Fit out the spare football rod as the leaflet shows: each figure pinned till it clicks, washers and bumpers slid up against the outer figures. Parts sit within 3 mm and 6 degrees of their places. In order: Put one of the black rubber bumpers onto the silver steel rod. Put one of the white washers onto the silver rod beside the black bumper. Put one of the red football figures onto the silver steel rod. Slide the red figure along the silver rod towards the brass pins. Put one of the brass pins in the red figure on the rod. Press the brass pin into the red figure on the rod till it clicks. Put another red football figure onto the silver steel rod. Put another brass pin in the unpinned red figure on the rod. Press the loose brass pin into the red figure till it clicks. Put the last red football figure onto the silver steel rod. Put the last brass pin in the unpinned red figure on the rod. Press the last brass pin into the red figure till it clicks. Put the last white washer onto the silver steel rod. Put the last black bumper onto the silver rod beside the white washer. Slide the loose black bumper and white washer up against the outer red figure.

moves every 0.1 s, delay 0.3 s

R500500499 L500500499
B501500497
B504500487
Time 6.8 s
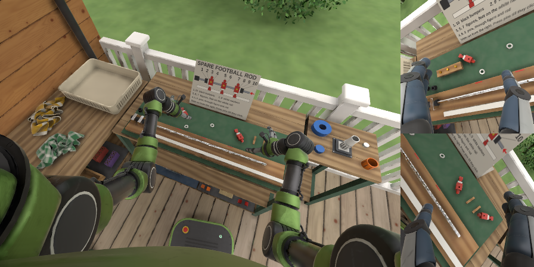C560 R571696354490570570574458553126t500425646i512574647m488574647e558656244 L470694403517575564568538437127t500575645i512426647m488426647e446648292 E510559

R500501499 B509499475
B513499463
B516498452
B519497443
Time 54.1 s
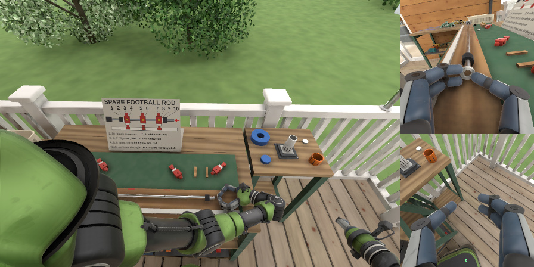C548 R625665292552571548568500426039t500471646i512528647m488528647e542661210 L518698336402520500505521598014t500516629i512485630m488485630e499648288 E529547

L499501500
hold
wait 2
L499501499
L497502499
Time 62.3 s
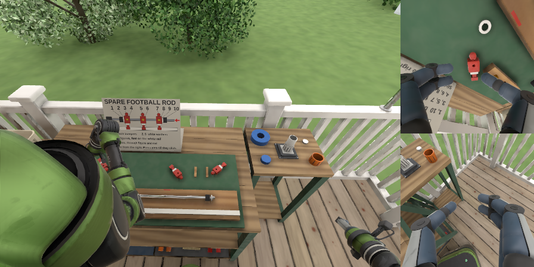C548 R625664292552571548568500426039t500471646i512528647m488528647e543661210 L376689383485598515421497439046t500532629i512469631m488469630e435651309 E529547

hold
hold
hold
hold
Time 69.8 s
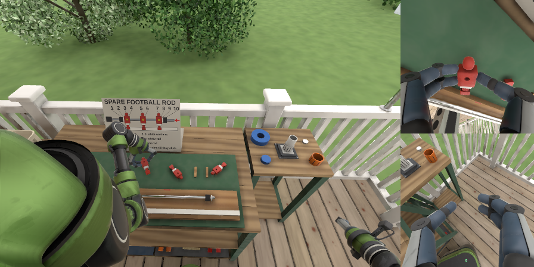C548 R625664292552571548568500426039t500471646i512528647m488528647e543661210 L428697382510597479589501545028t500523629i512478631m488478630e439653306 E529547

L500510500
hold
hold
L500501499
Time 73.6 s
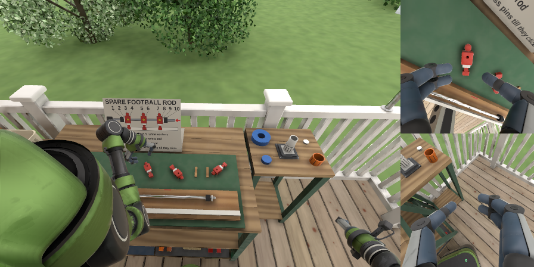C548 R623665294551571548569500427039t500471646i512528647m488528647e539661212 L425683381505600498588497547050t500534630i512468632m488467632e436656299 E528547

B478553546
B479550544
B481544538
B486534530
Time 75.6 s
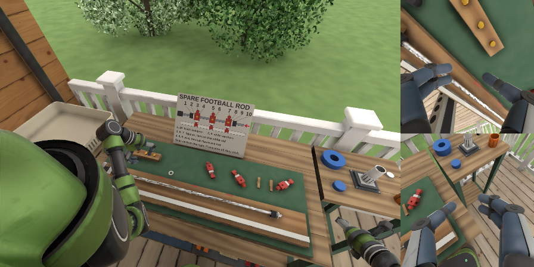C547 R626668292551571549569500428039t500471646i512528647m488528647e545665208 L428687378505600498588496547049t500533630i512468631m488468631e443660295 E529547

R450510533496487504500 L472493478521522533500t500497499i500503499m500503499
R445511537495485504500 L469492476520525537500t500499500i500502500m500502500
R442511539495485504500 L468492475517528540500t500497500i500502500m500503500
R441511540495484504500 L467492476514530542500t500496498i500502499m500503499
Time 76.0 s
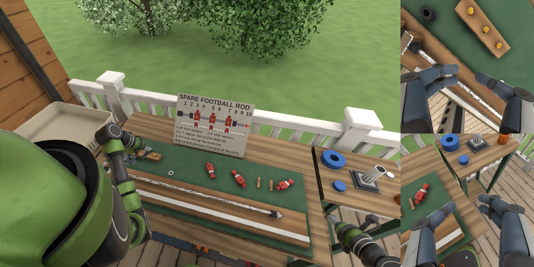C547 R617670299545573551575499434041t500470646i512528647m488528647e546665207 L422685374485598515593509535029t500523629i512477630m488477631e447663285 E529547

R441512540495484504500 L467492476509531542500t500498500i500503500m500503500
R441512540495484504500 L466492476505532542500t500499500i500501500m500501500
R441512540495484504500 L466492476501532542500t500498500i500502500m500502500
R441511540495484503500 L466493476497532542500t500501500i500500501m500500501
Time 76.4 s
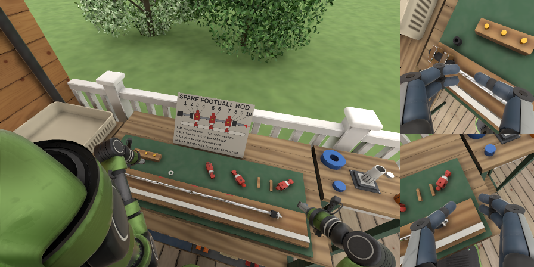C546 R599667315533578553586499449041t500470646i512529647m488529647e553659212 L412675368453578542588546511022t500519628i512480630m488480630e457659269 E529547

R441511540494483503500 L466493477492532541500t500498500i500501500m500502500
R441512540494483503500 L465492477488532541500t500501501i500500501m500500501
R441512541494483503500 L465492478484532539500t500498500i500501500m500502499
R440511541494484502500 L465492478480532538500t500500501i500501500m500501500
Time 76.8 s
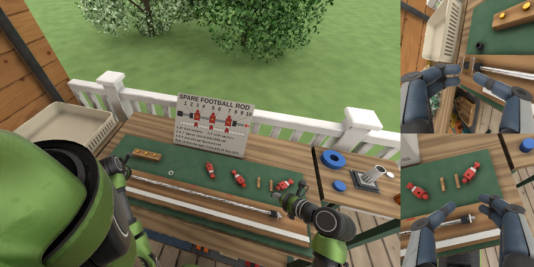C546 R580671328521582553594499465041t500470646i512529647m488529647e557659220 L400672360442552563556582485020t500518628i512481630m488481631e465658257 E529547

R440511541494484502500 L465492478476531536500t500499499m500502499
R440511541494484502500 L465491478473529534500t500501501i500501500m500501500
R441511540494484501500 L465491479469528532500
R441511540494484501500 L465490480466526530500
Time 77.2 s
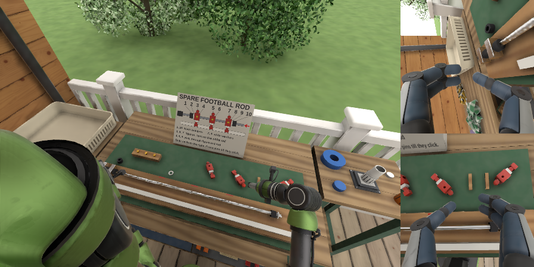C546 R560675342509586550599499483041t500470646i512529647m488529647e558657234 L389668353448540576505590456018t500517629i512482630m488483630e468657255 E529547

R441512540494484500500 L465490480463525528500
R441512540494483500500 L466490481461523526500m500499500
R444514539494483500500 L467490482459521523500
R448515536494483500500 L470490483460518520500
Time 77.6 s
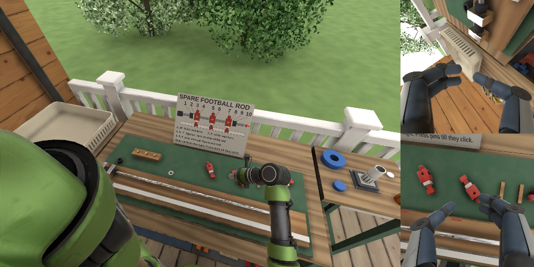C547 R538685353501590544600499500041t500470646i512529647m488529647e553658248 L376672346458550576457563435018t500518630i512483630m488484630e463665259 E529547

R458515528495486500500 L476492486467514515500
R470512520496489500500 L483495489475510510500
R483508511 L490497493485505506500
L495498496493502503500
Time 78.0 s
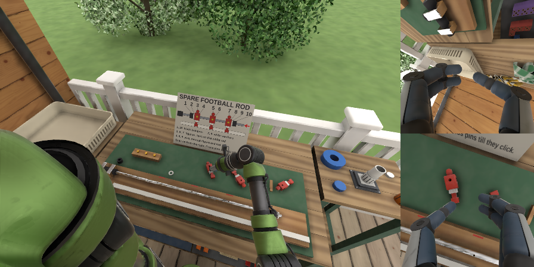C547 R519690366493593536598499519041t500470646i512529647m488529647e547649266 L365669340459570559430517431019t500518630i512483630m488483630e455665267 E529547

hold
hold
hold
R500504499
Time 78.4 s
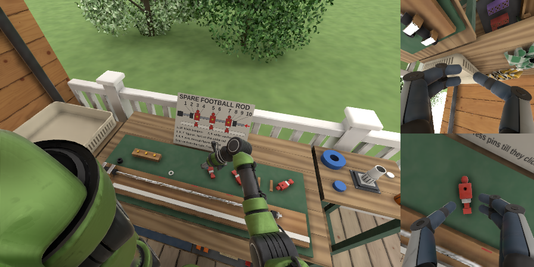C547 R514692370491594533596500526041t500470646i512529647m488529647e546645270 L362668338458577548425500434019t500518630i512483630m488483630e453665269 E529547

R500508499
R500514499
R500519499
R500522500
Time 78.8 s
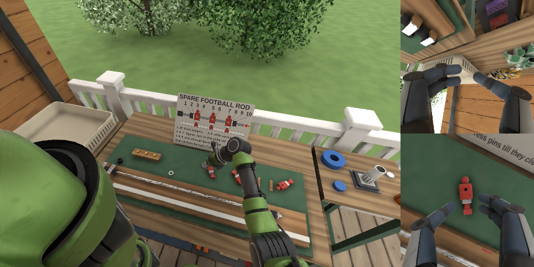C547 R513693370491594533596500526041t500470646i512529647m488529647e546645271 L361668338458577548425500434019t500518630i512483630m488483630e453665269 E529547

R500524499
R501521499
R501518499
R501513499500501500500
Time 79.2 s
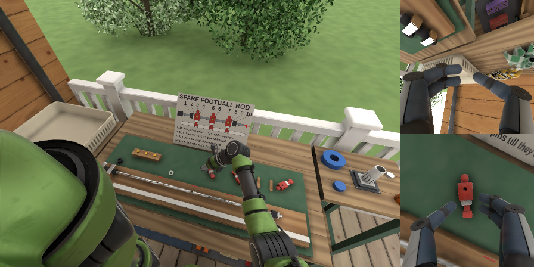C547 R513700370491594533596500526041t500470646i512529647m488529647e546645271 L361668338458577548425500434019t500518630i512483630m488483630e453665269 E529547

R500509499
hold
hold
hold
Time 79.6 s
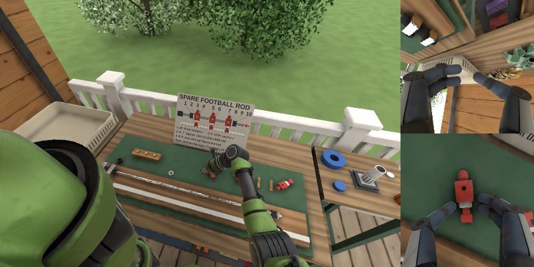C547 R513705370491594533597500526041t500470646i512529647m488529647e546645271 L361668338458577548425500434019t500518630i512483630m488483630e453665269 E529547

Rt500504500i500496500m500496500
Rt500505500i500495500m500495500
Rt500505500i500495500m500495500
Rt500505500i500495500m500495500
Rt500505500i500495500m500495500
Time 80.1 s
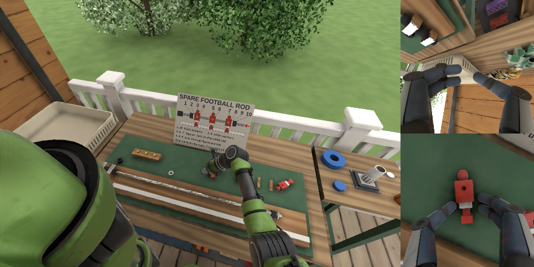C547 R513705370491594533597500526036t500473646i512526647m488526647e546645271 L361668338458577548425500434019t500518630i512483630m488483630e453665269 E529547

Rt500505500i500495500m500495500
Rt500501500i500499500m500495500
Rm500495500
Rt500499500m500495500
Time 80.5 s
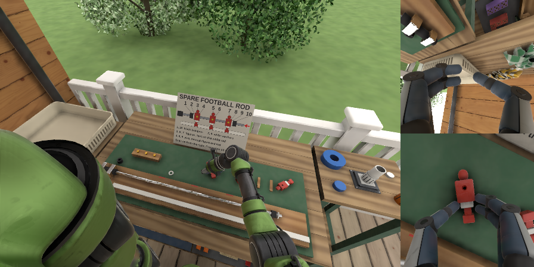C547 R513705370491594533597500526026t500478646i512522647m488520647e546645271 L361668338458577548425500434019t500518630i512483630m488483630e453665269 E529547

Rm500495500
Rm500495500
Rm500494500
Rm500494500
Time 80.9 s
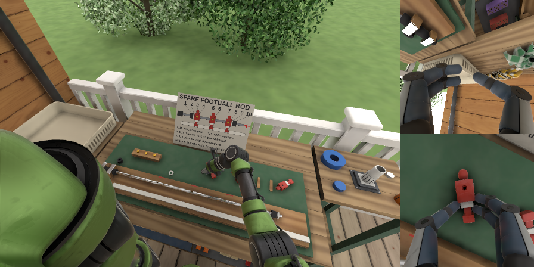C547 R513705370491594533597500526025t500477646i512522647m488515647e546645271 L361668338458577548425500434019t500518630i512483630m488483630e453665269 E529547

Rm500494500
Rm500494500
Rt500506498i500496499m500497498
Rt500511497i500493498m500494497
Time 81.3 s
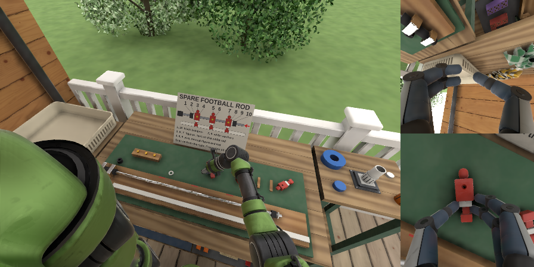C547 R513705370491594533597500526023t500476646i512522647m488510648e546645271 L361668338458577548425500434019t500518630i512483630m488483630e453665269 E529547

Rt500515495i500491497m500492495
Rt500510497i500493498m500492496
Ri500494498
Rt500508497m500491496
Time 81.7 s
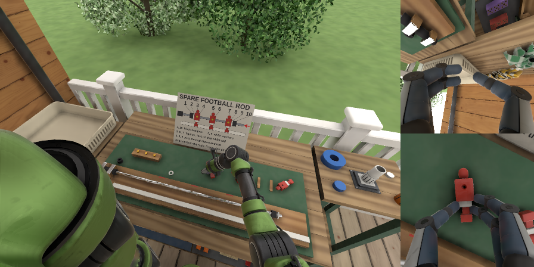C547 R513705370491594533597500526019t500479645i512520646m488510647e546645271 L361668338458577548425500434019t500518630i512483630m488483630e453665269 E529547

R500498499
R500492499
R500483499
R502473498501500500500
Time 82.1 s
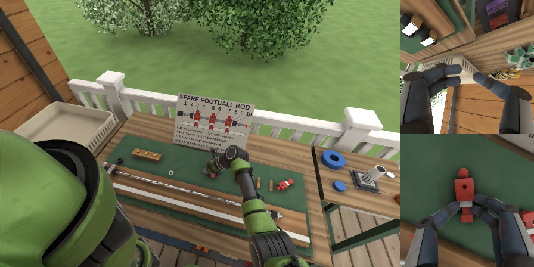C547 R513705370491594533597500526019t500479645i512520646m488510647e546645271 L361668338458577548425500434019t500518630i512483630m488483630e453665269 E529547

R505464495502500500500
R513460489504500500500
R524460480507501500500
R537467471508503500500t500509498i500492498m500490496
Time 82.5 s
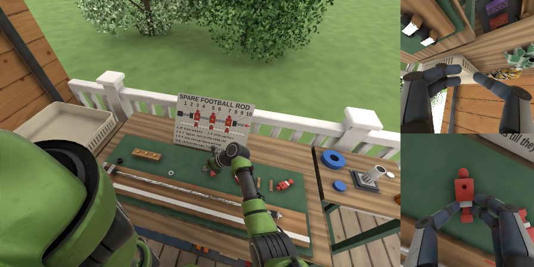C547 R514697370491594534597500526019t500479645i512520646m488510647e546646270 L361668338458577548425500434019t500518630i512483630m488483630e453665269 E529547

R549477463508505500500t500511497i500491497m500489495
R557487459506507499500t500512496m500488495
R562495457503509499500i500491497
R564499457500510499500
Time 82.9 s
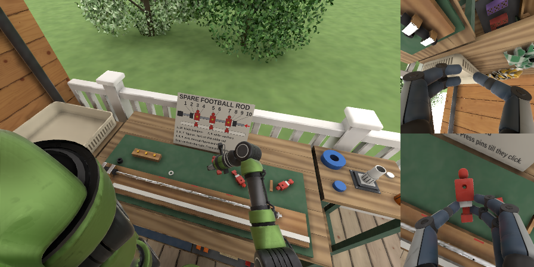C547 R524686362492591542597498523019t500479645i512519646m488510647e550653259 L361668338458577548425500434019t500518630i512483630m488483630e453665269 E529547

R564501458499511499500
R564502457499511499500
R565503457499511498500
R565503457499511498500
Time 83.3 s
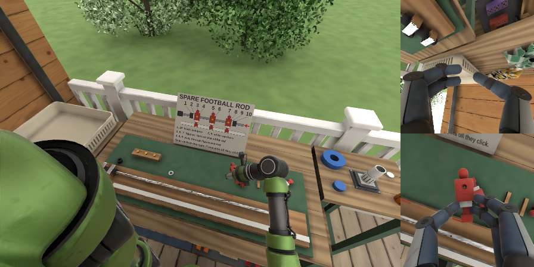C547 R545684348497590544599497512019t500479645i512519646m488510647e556660244 L361668338458577548425500434019t500518630i512483630m488483630e453665269 E529547

R565503457499512498500
R565502457500513498500
R565502457500514498500
R563504457500514498500
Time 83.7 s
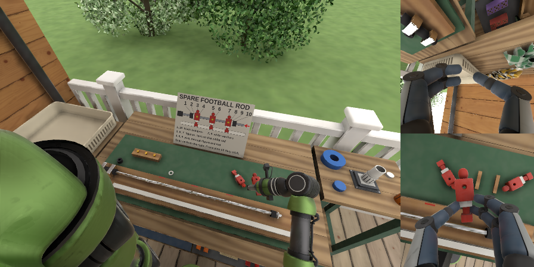C547 R566684334504590544600495500019t500479645i512519646m488510647e558663232 L361668338458577548425500434019t500518630i512483630m488483630e453665269 E529547

R559506457499514499500
R549513456497512500500
R534522454494510502500
R516530457492507503500
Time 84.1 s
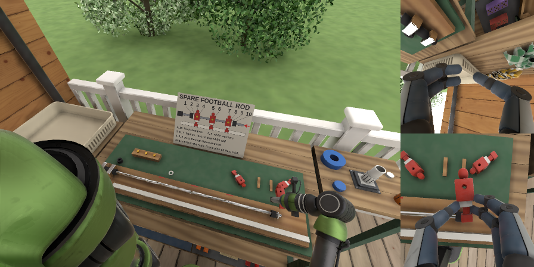C547 R587685320512590543599494485019t500479645i512519646m488510647e558664224 L361668338458577548425500434019t500518630i512483630m488483630e453665269 E529547

R500534464491504504500
R489531475492502504500t500509497i500492497m500489495
R484523487t500507498i500494498m500491496
R483515496
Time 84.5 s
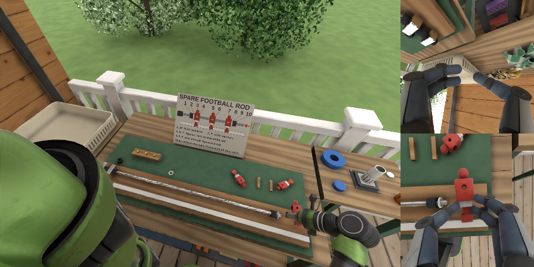C546 R597687309512593535597496477019t500479645i512519646m488510647e558659219 L363661338457577548425500433019t500518630i512483630m488483630e455659270 E529547

R487508500
R491504501
hold
hold
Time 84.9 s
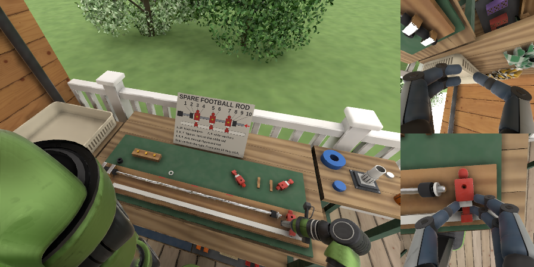C547 R590699303511595531597497475019t500479645i512519646m488510647e552665213 L361668338458577548425500434019t500518630i512483630m488483630e453665269 E529547

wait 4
R500500500
hold
hold
R499501500
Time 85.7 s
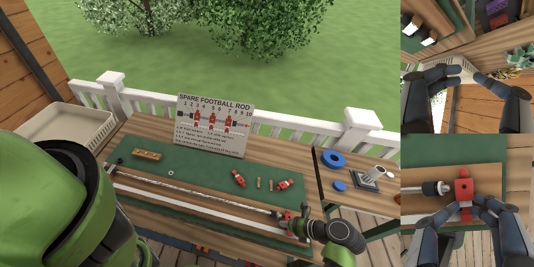C547 R589699304511595531597497475019t500479645i512519646m488510647e552665213 L361668338458577548425500434019t500518630i512483630m488483630e453665269 E529547

R497501500500501500500
R495501501500502500500
R494501501
R494501501
R494501501
R494501501
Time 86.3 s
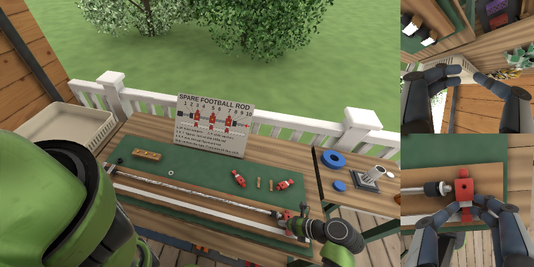C547 R587699304511595530597497474019t500479645i512519646m488510647e552665212 L361668338458577548425500434019t500518630i512483630m488483630e453665269 E529547

R494501501
R494500501
R493500502
R493501502
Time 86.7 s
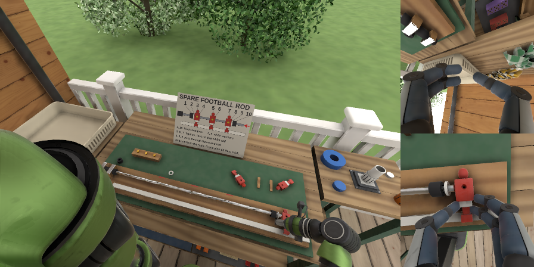C547 R585699305511595530596497474019t500479645i512519646m488510647e552665212 L361668338458577548425500434019t500518630i512483630m488483630e453665269 E529547

R493501501
R495501501
R497501500
hold
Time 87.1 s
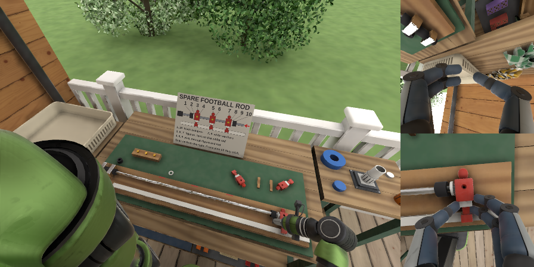C547 R583699305511595530596497474019t500478645i512519646m488510647e551665211 L361668338458577548425500434019t500518630i512483630m488483630e453665269 E529547

hold
hold
R498501500
R495501501
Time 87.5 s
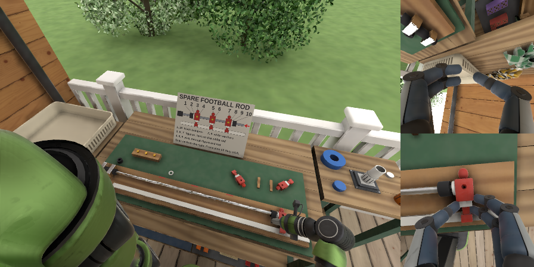C547 R582699305511595530596497474019t500478645i512519646m488510647e551665211 L361668338458577548425500434019t500518630i512483630m488483630e453665269 E529547

R490501502
R485500504
R480500505
R476501506t500506499i500495498m500493497
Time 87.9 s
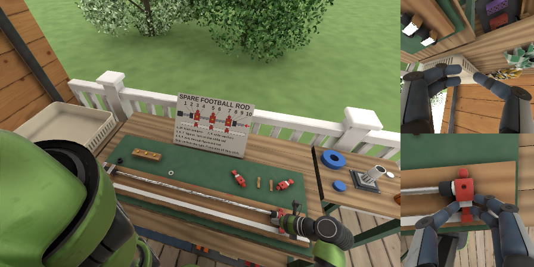C547 R581699306511595530596497474019t500478645i512519646m488510647e551665211 L361668338458577548425500434019t500518630i512483630m488483630e453665269 E529547

R470501508t500502499i500498499m500498499
R465501510501500501500t500499500i500501500m500501500
R457501513502500501500t500498500i500502500m500502500
R451501515503500502500t500497500i500503500m500504500
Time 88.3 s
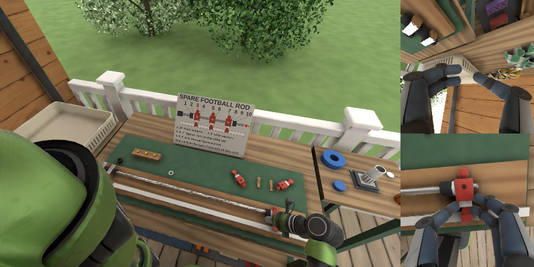C547 R573699308511595530596497474020t500478645i512520646m488510647e551665209 L361668338458577548425500434019t500518630i512483630m488483630e453665269 E529547

R444501516t500496500i500504500m500504500
R440501517502500502500t500496500i500506500m500514499
R436501518t500499500i500505500m500515499
R435501519i500504500m500515499
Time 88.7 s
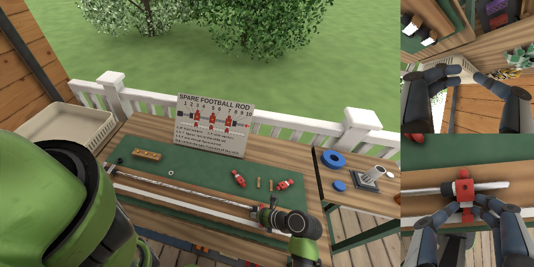C547 R558699313511594532596498473027t500475645i512523646m488514647e551665208 L361668338458577548425500434019t500518630i512483630m488483630e453665269 E529547

R433501518i500501500m500506500
R433501518i500499500m500499500
R432501518
R432501518
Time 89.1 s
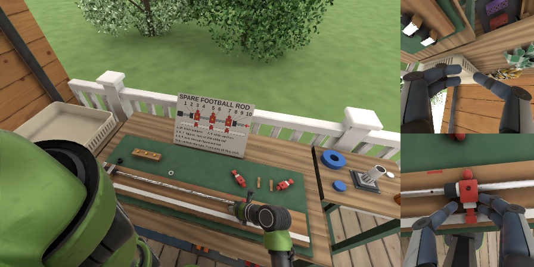C547 R537700319510594532596499473038t500474645i512529646m488529646e553665212 L361668338458577548425500434019t500518630i512483630m488483630e453665269 E529547

R432500518
R433500517
R433500517
R433500517
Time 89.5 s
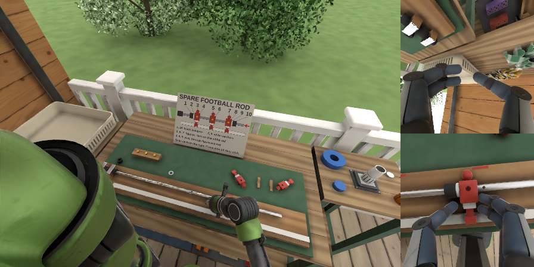C547 R514700325510594532596499473036t500474645i512528646m488526646e550665222 L361668338458577548425500434019t500518630i512483630m488483630e453665269 E529547

R432500518
R433500518
R433500517i500499500
R433500517m500499501
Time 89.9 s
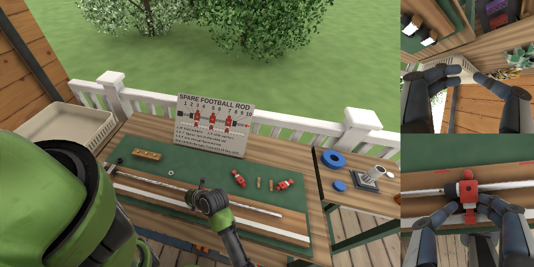C547 R492700332510594533596499473036t500474645i512528646m488526646e542662233 L361668338458577548425500434019t500518630i512483630m488483630e453665269 E529547

R434500517i500498500
R437500516
R444500514
R451500512
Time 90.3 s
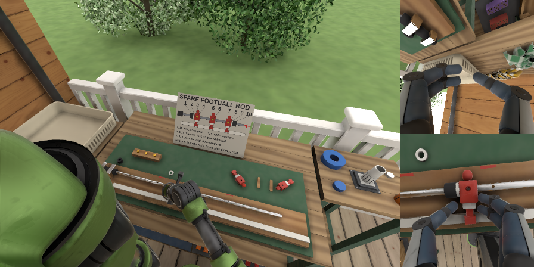C547 R470700338510594532596499473035t500474645i512527647m488525647e530657245 L361668338458577548425500434019t500518630i512483630m488483630e453665269 E529547

R461500510i500499500
R469500508
R478500505
R484500504i500499500
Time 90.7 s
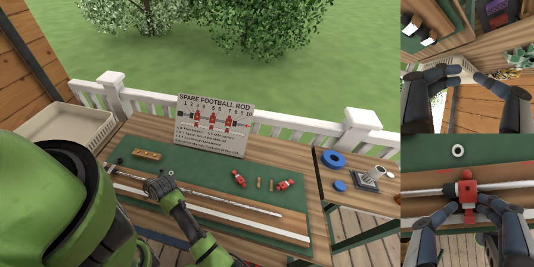C547 R453700342510594532596499473035t500474645i512526647m488525647e519649253 L361668338458577548425500434019t500518630i512483630m488483630e453665269 E529547

R490500502
R494500501
hold
R499501499
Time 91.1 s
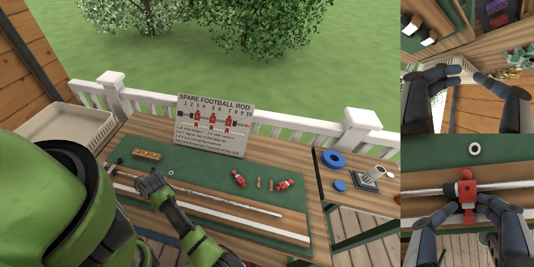C547 R446700344510594533596499473034t500474645i512526647m488525647e515645257 L361668338458577548425500434019t500518630i512483630m488483630e453665269 E529547

hold
hold
hold
Rt500496500i500504500m500504500
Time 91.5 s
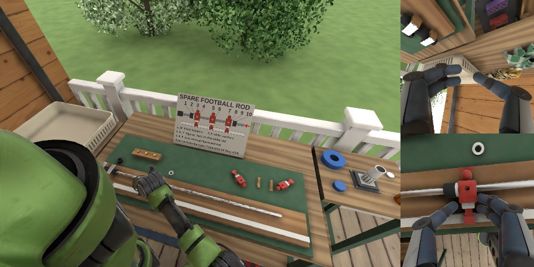C547 R445700344509594533596500473034t500474645i512526647m488525647e514645257 L361668338458577548425500434019t500518630i512483630m488483630e453665269 E529547

hold
R502501499
Ri500501500
R502499498
R501495497
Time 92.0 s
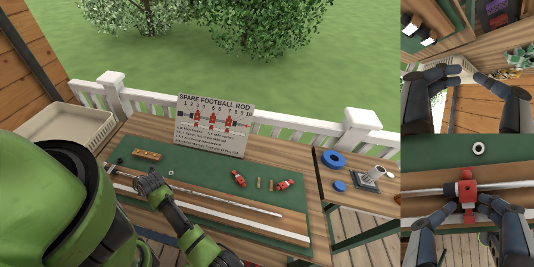C547 R445700344509594533596500473041t500470645i512529647m488528647e514645257 L361668338458577548425500434019t500518630i512483630m488483630e453665269 E529547

R501488494
R501479491
R504471488502499498500
R507465487504496495500
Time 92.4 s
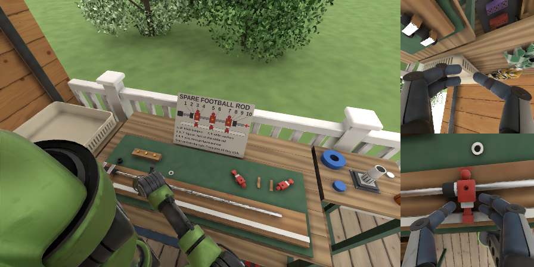C547 R445698344509594533596500473042t500470645i512529647m488529647e515645256 L361668338458577548425500434019t500518630i512483630m488483630e453665269 E529547

R513464488508491489500
R518467492514485482500
R523472497518478474500
R527477501521473469500
